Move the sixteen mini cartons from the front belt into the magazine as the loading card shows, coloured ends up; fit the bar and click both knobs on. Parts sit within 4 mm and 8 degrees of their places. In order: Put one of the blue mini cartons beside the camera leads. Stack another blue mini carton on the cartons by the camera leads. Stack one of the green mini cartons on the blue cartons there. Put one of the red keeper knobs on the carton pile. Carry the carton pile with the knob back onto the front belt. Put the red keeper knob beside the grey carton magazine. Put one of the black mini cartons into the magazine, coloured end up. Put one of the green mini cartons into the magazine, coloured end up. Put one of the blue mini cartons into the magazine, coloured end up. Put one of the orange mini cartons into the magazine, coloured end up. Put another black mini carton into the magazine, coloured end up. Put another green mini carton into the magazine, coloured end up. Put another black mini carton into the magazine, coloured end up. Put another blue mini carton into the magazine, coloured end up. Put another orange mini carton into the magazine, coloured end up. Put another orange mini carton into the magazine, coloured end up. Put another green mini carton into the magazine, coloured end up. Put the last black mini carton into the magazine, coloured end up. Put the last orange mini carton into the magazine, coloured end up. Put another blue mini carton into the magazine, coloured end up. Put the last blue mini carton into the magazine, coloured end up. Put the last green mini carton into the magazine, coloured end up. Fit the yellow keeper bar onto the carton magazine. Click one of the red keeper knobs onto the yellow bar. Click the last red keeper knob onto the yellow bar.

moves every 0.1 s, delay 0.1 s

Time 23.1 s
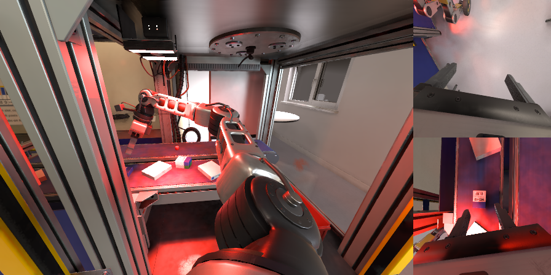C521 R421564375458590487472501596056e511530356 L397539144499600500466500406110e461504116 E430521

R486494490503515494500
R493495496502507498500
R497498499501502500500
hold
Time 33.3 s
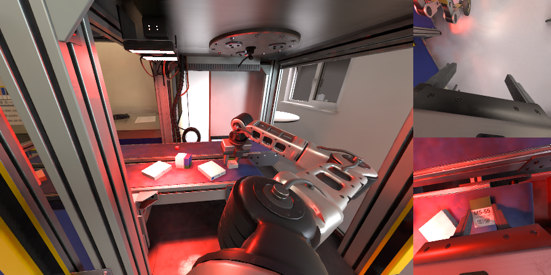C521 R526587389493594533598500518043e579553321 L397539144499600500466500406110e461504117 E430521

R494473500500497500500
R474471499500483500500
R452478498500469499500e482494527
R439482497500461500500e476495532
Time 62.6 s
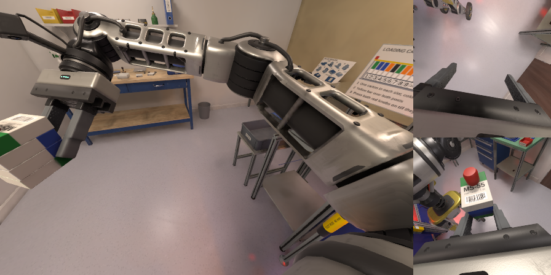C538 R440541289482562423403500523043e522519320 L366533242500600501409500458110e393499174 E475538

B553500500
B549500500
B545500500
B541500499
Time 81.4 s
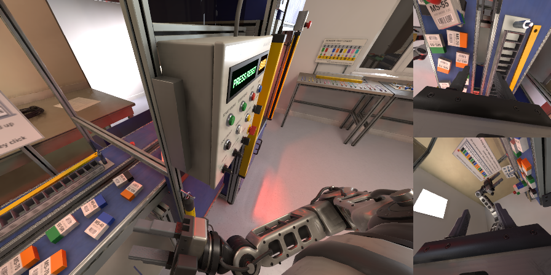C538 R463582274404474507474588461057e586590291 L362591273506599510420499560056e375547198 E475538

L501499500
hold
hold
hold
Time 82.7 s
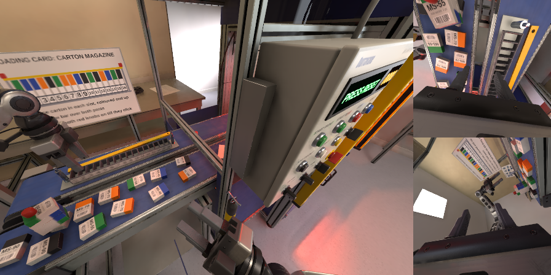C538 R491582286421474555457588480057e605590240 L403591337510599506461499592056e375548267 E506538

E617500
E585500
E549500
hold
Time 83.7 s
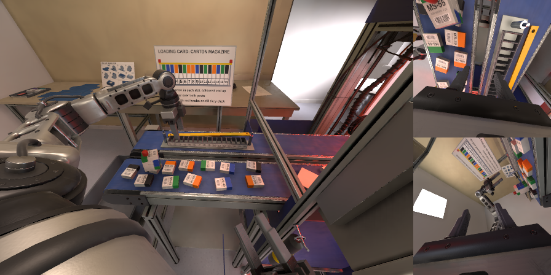C538 R520582282459474588453588504057e595590185 L470591371512599500513499599056e410548324 E536538

L483491484504486500500
L473486475506478499500
L466483470506472498500
L462481466505468497500
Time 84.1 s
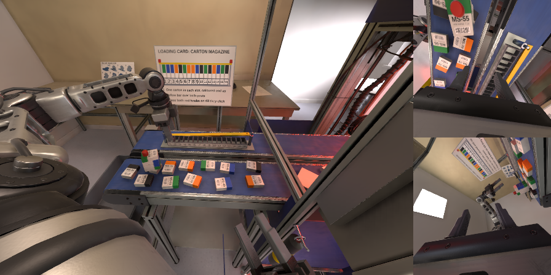C538 R520582282459474588453588504057e595590185 L461587363511599509489492599056e401540316 E536538

L460480465503466495484e470448440
L458482467500465491500e477456434
L459486472498466488500
L472502483497476490500
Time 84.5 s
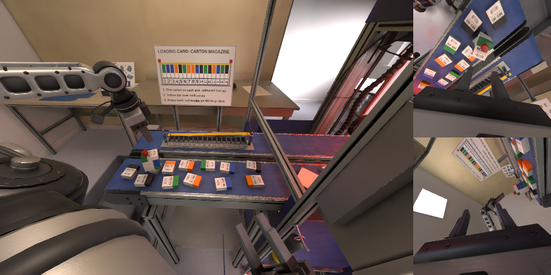C538 R520582282459474588453588504057e595590185 L444579349513597519442492581040e388519292 E536538

L487518494497489494500
L496521500498497498500
L499514501
L501506500500500500500
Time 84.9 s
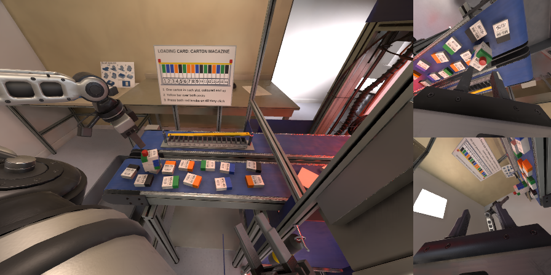C538 R520582282459474588453588504057e595590185 L439585346518597518429500570040e386515281 E536538

hold
hold
L499500500
L499501500
L500508501
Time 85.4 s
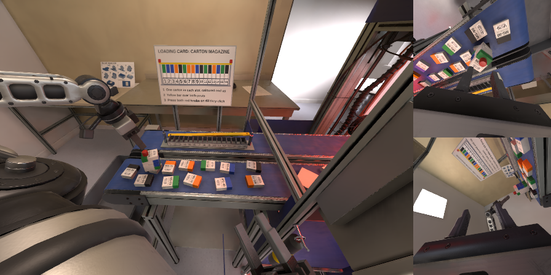C538 R520582282459474588453588504057e595590185 L439586347518597518429500571040e386515282 E536538

L501515501
L501520502
L501521502
L501519502
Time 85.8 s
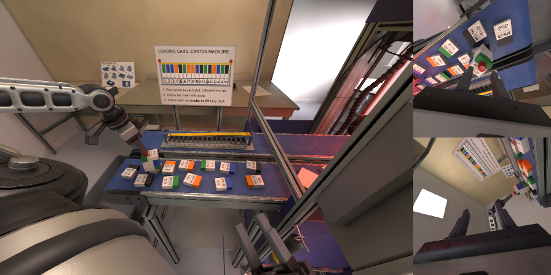C538 R520582282459474588453588504057e595590185 L439592347518597518429500571040e386515284 E536538

L501515501
L501508500
hold
L500500500
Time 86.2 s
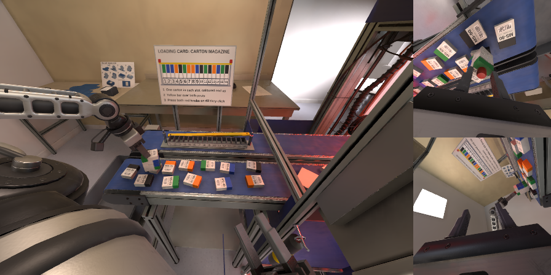C538 R520582282459474588453588504057e595590185 L439597348518597518429500571040e387517287 E536538

L500500500500500500476
hold
hold
hold
hold
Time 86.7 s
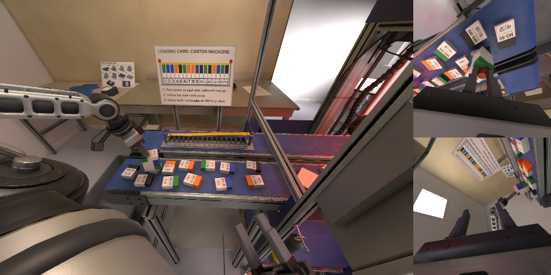C538 R520582282459474588453588504057e595590185 L439597348518597518429500571021e387517287 E536538

L500500500500500500492
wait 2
L500488501
L498478504500499500500
L490485518500496500500
L482502534500492500500
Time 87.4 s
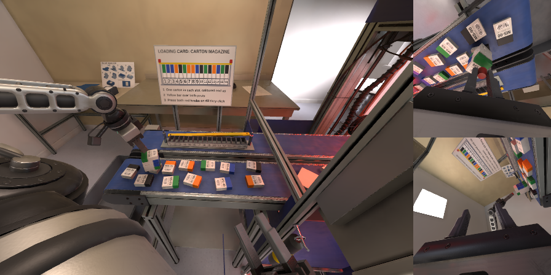C538 R520582282459474588453588504057e595590185 L439592349518597519428500570021e386516285 E536538

L479517545500490500500
L480525548500491500500
L482530548500493500500
L484532547501494501500
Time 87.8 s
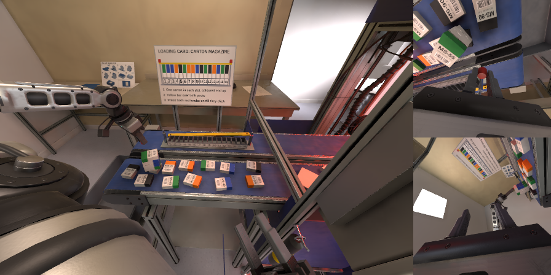C538 R520582282459474588453588504057e595590185 L430599368516597520420501560021e388522295 E536538

L487533544501495501500
L490533538501496501500
L494528523
L497522508
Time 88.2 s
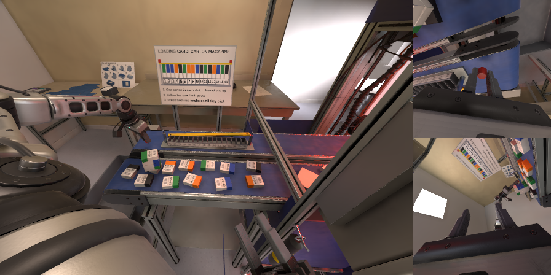C538 R520582282459474588453588504057e595590185 L425613385514597521416500555021e394534308 E536538

L499512501
hold
hold
hold
L501506500
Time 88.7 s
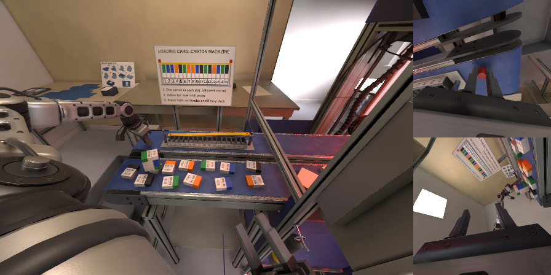C538 R520582282459474588453588504057e595590185 L425617386514597522416499555021e396536311 E536538

L502512501500500499500
L501511501
hold
hold
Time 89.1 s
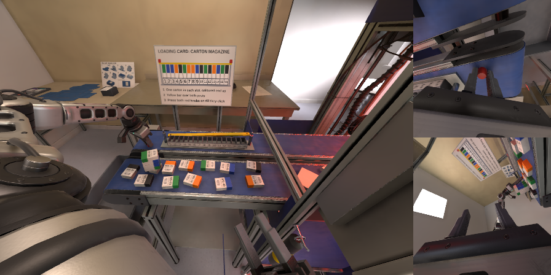C538 R520582282459474588453588504057e595590185 L425620386515596522416500554021e397538312 E536538

hold
L500502499499500501514
hold
L500502499500500500500
L500500500
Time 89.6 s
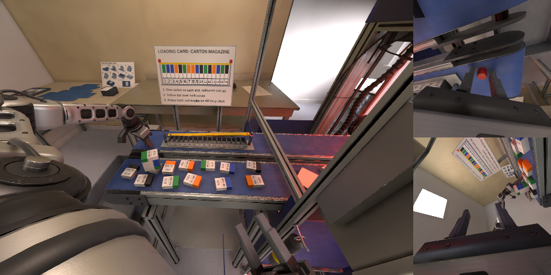C538 R520582282459474588453588504057e595590185 L425620386514597521416500554035e397538312 E536538

L500492500
L499480499
L499465497498500501500
L500452495496499501500
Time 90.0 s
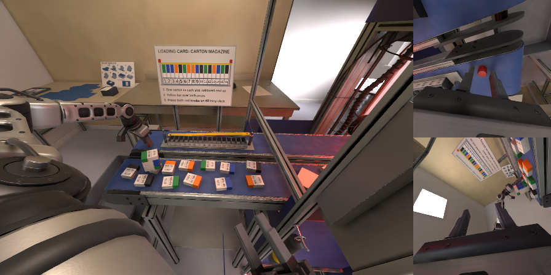C538 R520582282459474588453588504057e595590185 L425617386514597522416500554035e396536310 E536538

L504456490488496504500
L508472482475492509500
L512487477467489512500
L508492480473491510500e526519529
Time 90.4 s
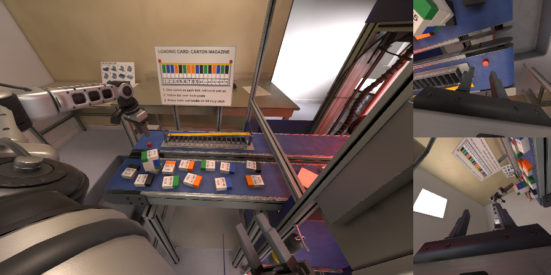C538 R520582282459474588453588504057e595590185 L427600381507600504413504549035e397537312 E536538

L502494485483494507500e516506516
L498494488489496505500
L499497489491497504500
L499497490491497503500
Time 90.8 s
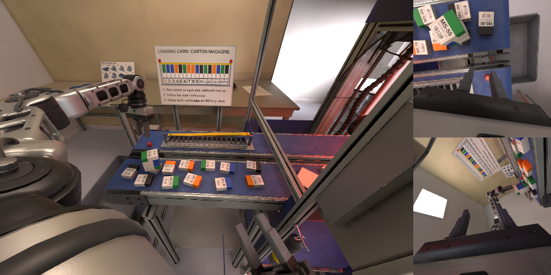C538 R520582282459474588453588504057e595590185 L428597374497597475408507538035e405542320 E536538

L498496490491497503500
L498495489492497503500
L498496489492497504500
L499496489491497504500
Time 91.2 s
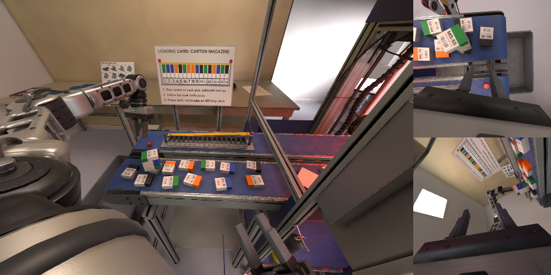C538 R520582282459474588453588504057e595590185 L427595370494593463406507533035e407543322 E536538

L499496490491497503500e505495505
L498496490492497503521e503489504
L497495488492497504500e502485504
L495496485491497504500e501484503
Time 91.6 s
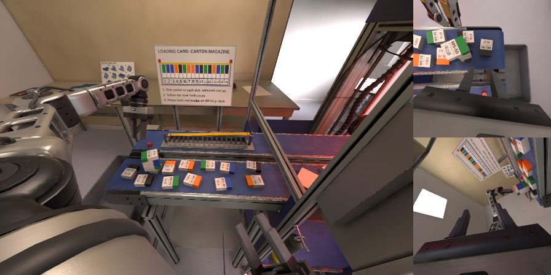C538 R520582282459474588453588504057e595590185 L427594365491587452404506528039e409541323 E536538

L493496484490496504500e503483501
L492497484490496505500e504485502
L492496484491496505500e503484501
L493495484491496504500e503485501
